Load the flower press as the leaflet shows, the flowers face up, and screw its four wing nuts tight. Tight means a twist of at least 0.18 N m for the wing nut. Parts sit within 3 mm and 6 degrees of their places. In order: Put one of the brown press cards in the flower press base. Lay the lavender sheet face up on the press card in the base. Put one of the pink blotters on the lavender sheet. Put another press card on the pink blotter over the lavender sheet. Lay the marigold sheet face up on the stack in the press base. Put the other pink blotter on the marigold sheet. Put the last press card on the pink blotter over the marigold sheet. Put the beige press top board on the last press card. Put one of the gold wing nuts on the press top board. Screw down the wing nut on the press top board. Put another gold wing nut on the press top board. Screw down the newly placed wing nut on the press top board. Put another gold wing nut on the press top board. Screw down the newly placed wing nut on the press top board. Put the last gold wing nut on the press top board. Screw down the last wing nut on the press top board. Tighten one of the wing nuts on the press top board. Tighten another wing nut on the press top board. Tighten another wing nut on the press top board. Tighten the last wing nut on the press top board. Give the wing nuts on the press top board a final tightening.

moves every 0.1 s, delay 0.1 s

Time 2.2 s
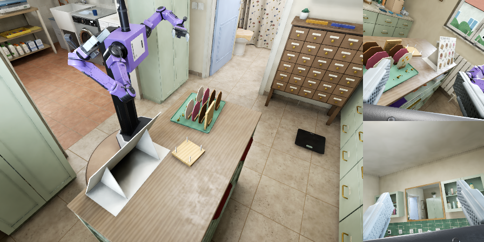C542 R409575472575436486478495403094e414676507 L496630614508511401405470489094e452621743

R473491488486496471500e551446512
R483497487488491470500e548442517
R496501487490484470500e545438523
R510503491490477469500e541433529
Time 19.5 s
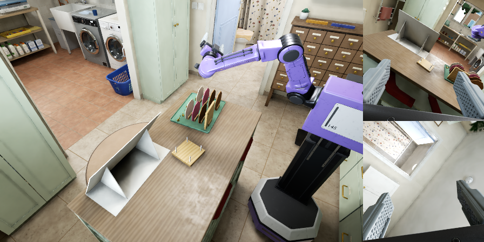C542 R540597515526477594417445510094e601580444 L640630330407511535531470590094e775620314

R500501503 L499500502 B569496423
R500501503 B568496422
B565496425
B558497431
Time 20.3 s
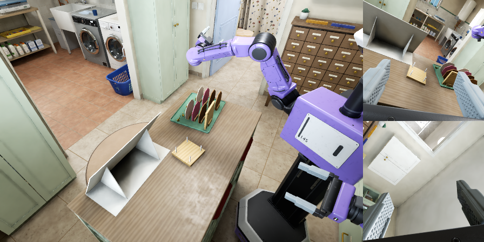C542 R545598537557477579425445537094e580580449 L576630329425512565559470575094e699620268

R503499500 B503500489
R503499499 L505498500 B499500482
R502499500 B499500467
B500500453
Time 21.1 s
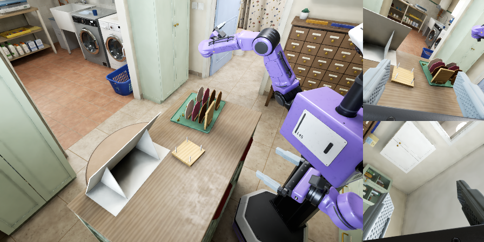C542 R578597560572477565435445553094e592580466 L563630350440511580574470560094e669620264

B499500417
B499500416
B500500417
B500500421
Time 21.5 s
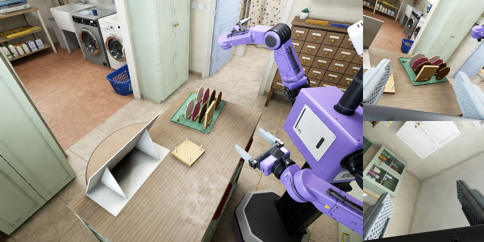C542 R613597574584477549447445565094e605580478 L556630371458511590585470544094e646620265

B500500428
B500500436
R500499499 B500500446
B499500459
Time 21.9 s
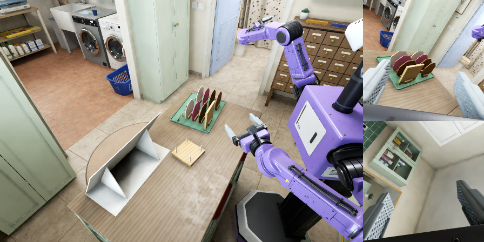C542 R648597581592477532461445574094e622580488 L553630393476511596592470527094e619620272

R498500499 L500500498 B499500472
B500500485
R497499498 L500500497
R497499499 L499500498
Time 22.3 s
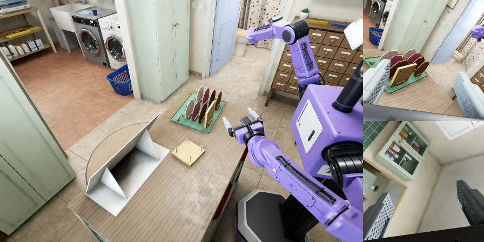C542 R661597582594477525466445577094e631580492 L553630401483511598593471520094e608620277

L499500499
hold
hold
R496503498496499502496 L499506494501501501500
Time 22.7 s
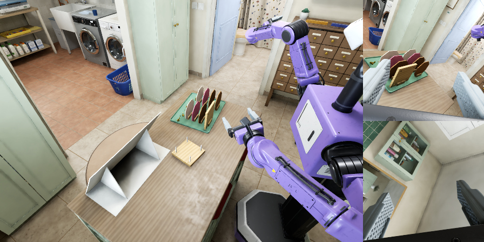C542 R660597581594477525466445576094e630581492 L553630400483511598593470520094e608620276

R489507494492498504488 L496512487501502501500
R478513488484496507500 L493518481502503502500
R470518483479495510490 L492520478502504502500
R463524480473493513500 L492522478502504502500
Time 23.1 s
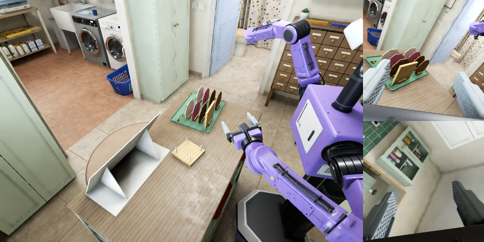C542 R655600579594485530466453582072e631579489 L551634396485510598594472517094e610625275

R460528478470493515490 L493521478502504502500
R458531477469492516500 L493521479502504502500
R457533476468492517490 L494521479502504502500
R455535475469491518500 L493521479502504503500
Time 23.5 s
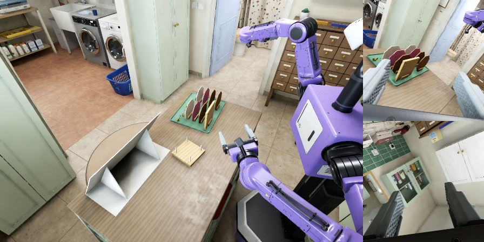C542 R641610571591513539464478591052e634575484 L549642388489507599596474512094e612632273

R454536474469491519489 L493521479502503503500
R454537473469491519500 L493521479502504503500
R454538473469491520491 L493521479502504502500
R454540473470491520500 L493521479502504502500
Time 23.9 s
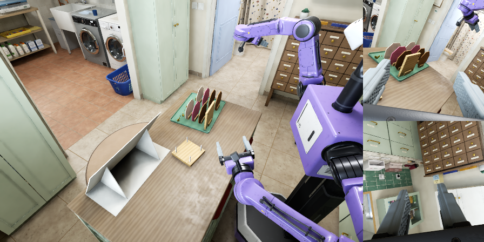C542 R623624561578551536455507589032e639574485 L546650380494503600597477506094e613637272

R453540473471491521500 L493522479502504502500
R452541471471491522500 L493521479502504502500
R451542470471491523500 L493521479502504502500
R451543470472491524500 L493521479502504502500
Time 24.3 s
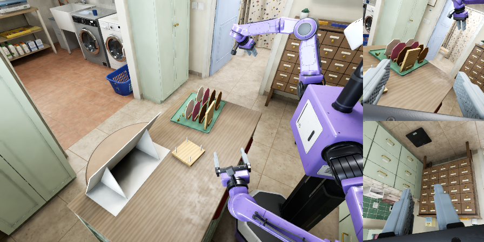C542 R607638550559578521441523577032e643577493 L544657372499501600598479501094e612637272

R451543470473491525500 L493521479502504502500
R450544470474491526500 L493521479503504502500
R450544469475491526500 L493521479503504502500
R450545469476492527500 L493522479502504503500
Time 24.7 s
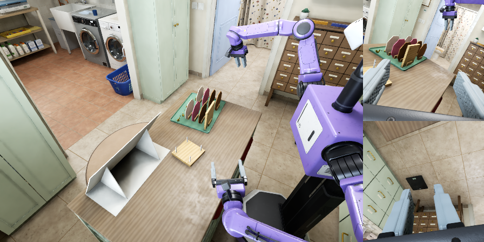C542 R589653540532595499426526562032e647585507 L541665364504497600598482496094e608635274

R450544469477493527500e511537540 L493521479502504503500
R450545470477494528500e510542538 L493521479502504503500
R452543471479495528500 L493521479502503502500
R456540474481496526500 L494519481502503502500
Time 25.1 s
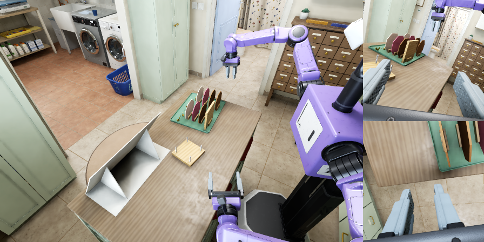C542 R572668529503597474414515549032e650598520 L539672357508495600599486491094e602633277

R463534477485497523500 L495516484
R472526483489498518500 L497510490501502501500
R480519488492499513500
R489511494495500508500
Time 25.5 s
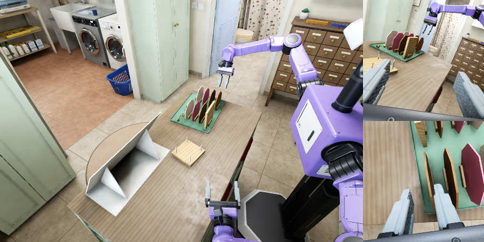C542 R562677522484590461410503544032e651608526 L537677353511494599598487489094e599634278

hold
hold
hold
hold
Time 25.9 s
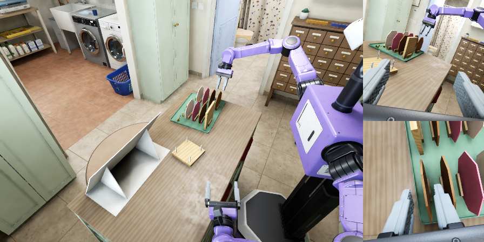C542 R560679521479588458410500544032e651612528 L537677353511494599598487488094e599634279

R499510498500500500493
R497519495500500500488
R496526493
R496524493
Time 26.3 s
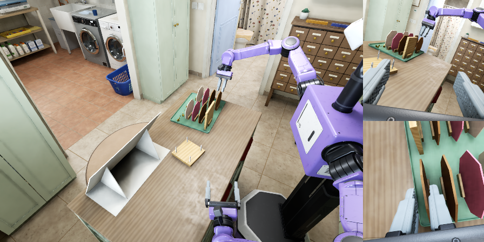C542 R559683520479588458410500544020e651613528 L537677353511494599598487488094e599634279

R498517496
hold
R500501500501500501500
R500499500501500500480
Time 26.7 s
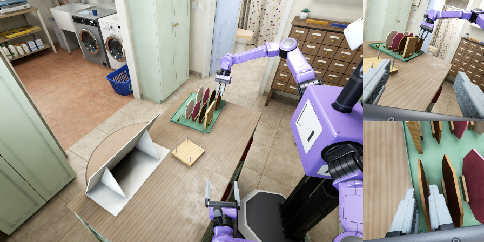C542 R559689519479588458410500544020e649615529 L537677353511494599598487488094e599634279

hold
R500500500500500500500
hold
R500498500
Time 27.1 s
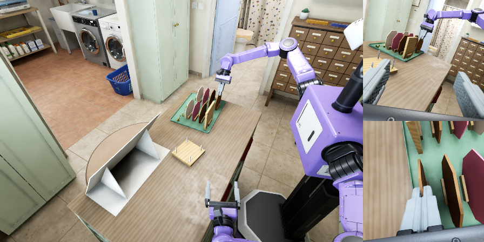C542 R559689519479588458410500544003e649614529 L537677353511494599598487488094e599634279

R500488500e501493498
R500475500e503489496
R500462499e505484494
R500455498
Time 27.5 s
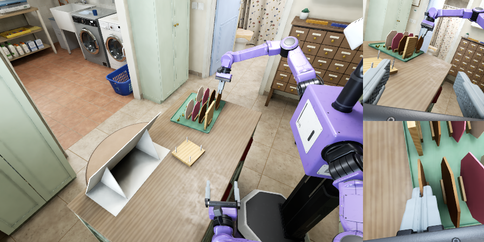C542 R559684519479588458410500544003e650613528 L537677353511494599598487488094e599634279

R499451493501500502500
R497451488502501503500
R494452478504501506500
R492454469505502508500
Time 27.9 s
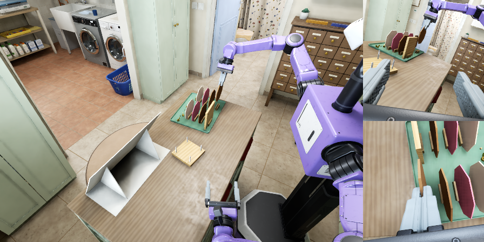C542 R558667516476588460411497545003e653607526 L537677353511494599598487488094e599634279

R489460457507502511500e515496499
R487467448509502513500e512507505
R484478442510503516500e505514508
R480487441511503517500e496512506
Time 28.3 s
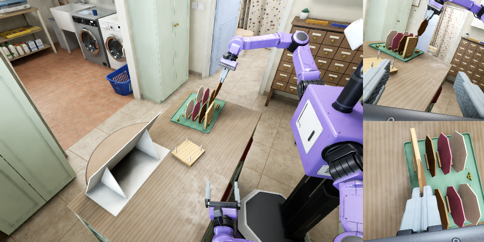C542 R553653499462588471414478546003e658606526 L538677353511494599598487488094e599634279

R477498440510503518500e487507503
R475505440511503518500e478501499
R475512440510503518500e470496494
R475517441510503518500e464486486
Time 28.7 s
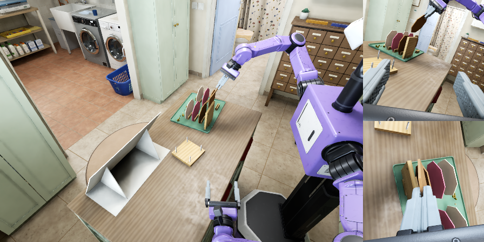C542 R545653478443581485423454545003e651606526 L537677353511494599598487488094e599634279

R475521442510503517500e457476476
R474523443510503517500e450471466
R474525443510503517500e444474458
R474527444510502517500
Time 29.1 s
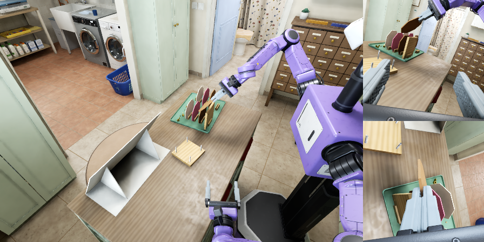C542 R537659461430571495434437541003e639600519 L537677353511494599598487488094e599634279

R475528445510502516500
R474528446510502516500
R474529446510503516500
R474529446510503517500
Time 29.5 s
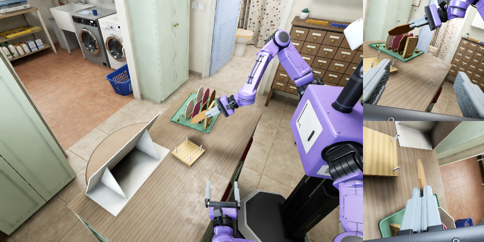C542 R529669442417556505449421534003e618594500 L537677353511494599598487488094e599634279

R475529446511503517500
R476529447511503516500
R478532450510502515500
R481535457508502513500
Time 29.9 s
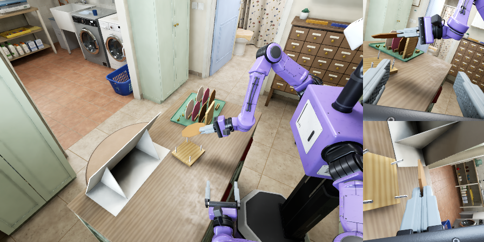C542 R520679423409538514466409526003e600600473 L537677353511494599598487488094e599634279

R488534470506501509500
R493529484503501505500e487532472
R498519495e492520490
Re496510499
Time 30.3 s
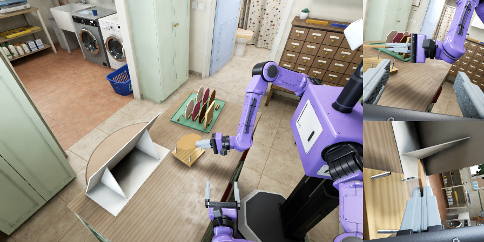C542 R516690412406528518476405520003e593611454 L537677352511494599598487488094e599634279

hold
hold
hold
hold
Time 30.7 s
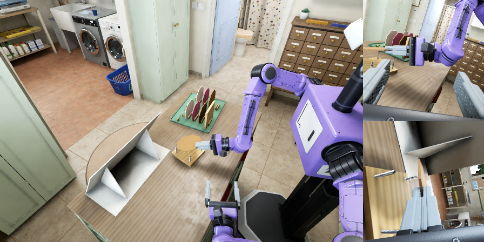C542 R516691412406528518476405520003e592614454 L537677353511494599598487488094e599634279

R500500500
hold
R500499501
hold
hold
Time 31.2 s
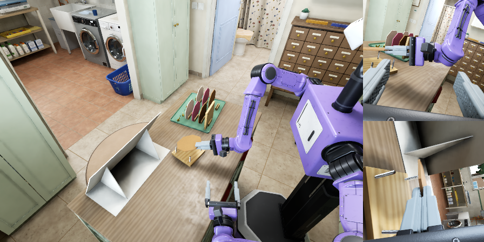C542 R516691413406528518476405520003e592614454 L537677353511494599598487488094e599634279

hold
R499507500501500501500
R498513500502501502500e495515498
R499519500e492523500
R500521500502500502500e491527505
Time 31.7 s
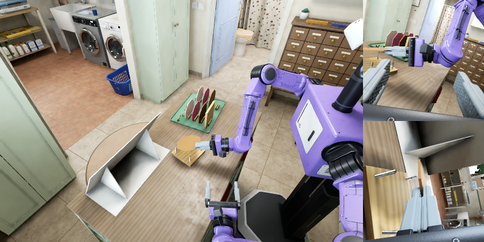C542 R515693413405526518477405519003e591616453 L538677353511494599598487488094e599634279

R500522501502500502500e493525504
R501522500502500502500e494525500
R501520500502500503500e495525498
R501519499503500504500e496525499
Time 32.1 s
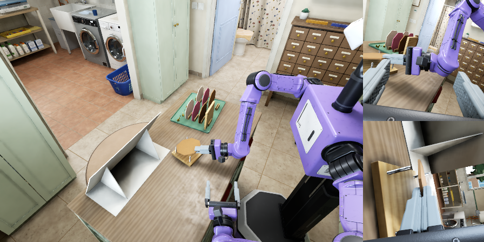C542 R515701413405524520480404517003e588627454 L537677353511494599598487488094e599634279

R501517500505500505500e497525496
R501514500505500506515e498523493
R501509500504499505500e499515493
hold
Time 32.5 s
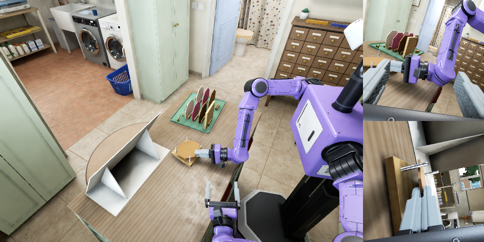C542 R515707413404517521486402512018e588635452 L537677353511494599598487488094e599633279

hold
hold
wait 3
R500499500
hold
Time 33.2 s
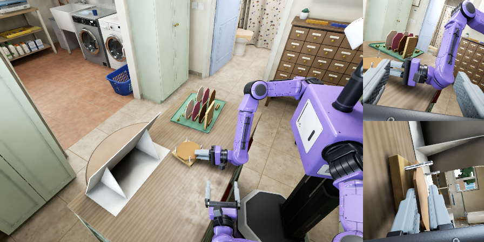C542 R515708412403515520487401511018e588635452 L537677353511494599598487488094e598633279

hold
hold
R505500496e500502501
R511500492e499507502
R516499488e499508503 Le502502499
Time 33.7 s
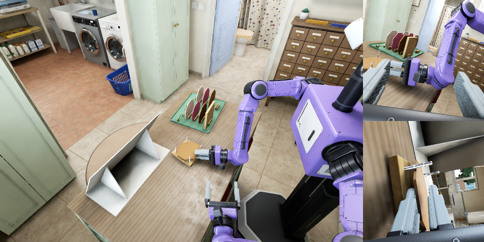C542 R516707412403515520487401511018e587635452 L537677353511494599598487488094e598633279

R518497490500500499500e499505506
R518490504498500496500e499492519
R518480520496500493503
R517471537493499490500
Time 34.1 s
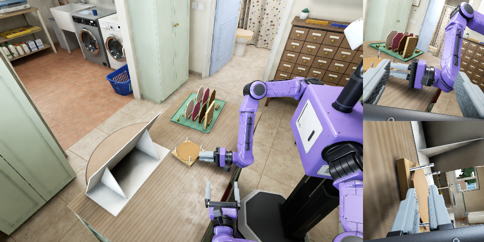C542 R522706410404518520484402512018e587634458 L537677352511494599598487488094e599634279

R517465545492499489505
R517463549492498488500
R517462549492498487506
R518463549492498487500
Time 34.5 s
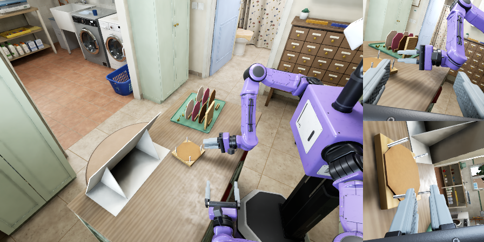C542 R528694425407532516471406520024e593620482 L537677353511494599598487488094e599634279

R518463549492499487500
R517465550492499487500
R515467552492499486500
R513471555491498485503
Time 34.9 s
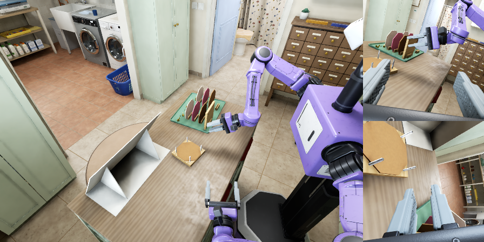C542 R534683440412546511458413526024e605614502 L537677353511494599598487488094e599634279

R511475557490498485500
R509480559490498484500
R506484561489498484500e562519537
R503488561489498484500e553521528
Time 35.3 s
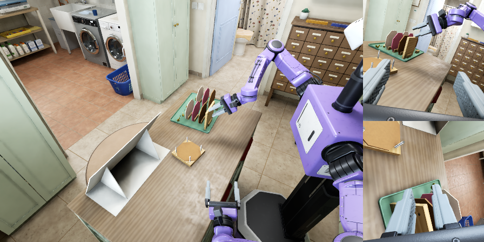C542 R538673462423564502441427535027e633616525 L538677353511494599598487488094e599634279

R500492562489498483500e541521520
R498496562489498483500
R496499562490498483503
R495502562490497483500
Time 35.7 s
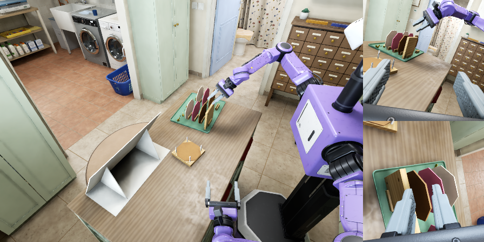C542 R538670481435576492429443541027e644621530 L538677353511494599598487488094e599634279

R494504562490497483500
R493507562490497483500
R491509561490498484500
R490512560491498484500
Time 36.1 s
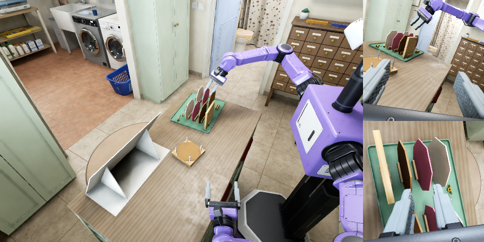C542 R536672505455587479417467544030e642623530 L537677353511494599598487488094e599634279

R489513559491498484500
R489513556491498485500
R489512552492498487500
R491510543494499490500
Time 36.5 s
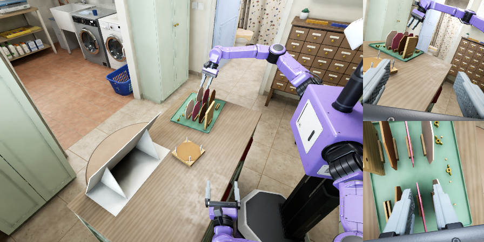C542 R533676523471590469412487545030e631622526 L537677353511494599598487488094e599634279

R493508533496499492500
R495504519
hold
hold
